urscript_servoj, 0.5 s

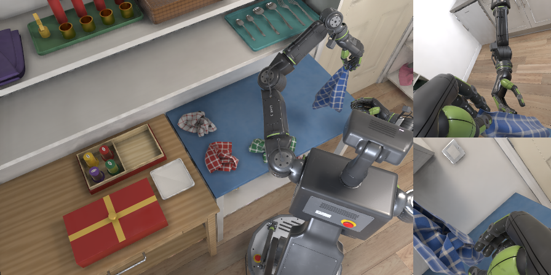R joints 100 42 -123 101 59 22 113, 496 3 1009, -27 94 -19, 96 28 0, 21, tips 15 29 124, 21 65 126, 4 66 125, -12 66 121, -28 68 109. L joints 108 28 -65 64 118 -96 -35, 503 100 1216, 0 -5 -100, -8 100 -5, 0, tips 18 -49 122, 21 -63 125, 4 -46 125, -12 -51 121, -28 -53 110. Torso joints 375. Base. Camera -578 204 2206, 49 24 -84, 39 -92 -4
servoj([1.7503, 0.7304, -2.1507, 1.7679, 1.0301, 0.3762, 1.9738]) # right
rq_move(198) # right
set_thumb([0.015, 0.029, 0.124]) # right
set_index([0.021, 0.065, 0.126]) # right
set_middle([0.004, 0.066, 0.125]) # right
set_ring([-0.012, 0.066, 0.121]) # right
set_little([-0.028, 0.068, 0.109]) # right
servoj([1.8849, 0.4802, -1.1297, 1.1099, 2.0574, -1.6732, -0.6157]) # left
rq_move(255) # left
set_thumb([0.018, -0.049, 0.122]) # left
set_index([0.021, -0.063, 0.125]) # left
set_middle([0.004, -0.046, 0.125]) # left
set_ring([-0.012, -0.051, 0.121]) # left
set_little([-0.028, -0.053, 0.110]) # left
set_torso([0.375])
set_base([0.000, 0.000, 0.0000])

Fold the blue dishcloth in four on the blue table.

servoj([1.8191, 0.6330, -2.2581, 1.6986, 0.9075, 0.5542, 2.1405]) # right
set_middle([0.004, 0.065, 0.125]) # right
set_ring([-0.012, 0.066, 0.122]) # right
servoj([1.8851, 0.4805, -1.1295, 1.1109, 2.0575, -1.6730, -0.6149]) # left
set_thumb([0.016, -0.054, 0.120]) # left
set_index([0.021, -0.060, 0.124]) # left
set_middle([0.004, -0.044, 0.123]) # left
set_base([0.000, 0.000, -0.0001])
